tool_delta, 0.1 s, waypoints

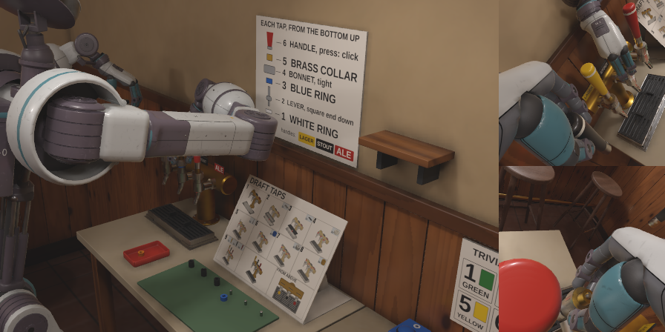R -233 683 1808, 5 100 -1, -99 5 15, 29, tips 21 32 153, 34 81 155, 9 82 155. L -443 541 1931, 0 100 0, -100 0 -5, 20, tips 21 -38 152, 33 -79 154, 8 -77 153. Camera 947, 0 37 93, 100 0 0

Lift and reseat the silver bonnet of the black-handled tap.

R501499491500500524484t500508498i499496499m500495498 L501499499500500500486t503470489i498517494m499513494
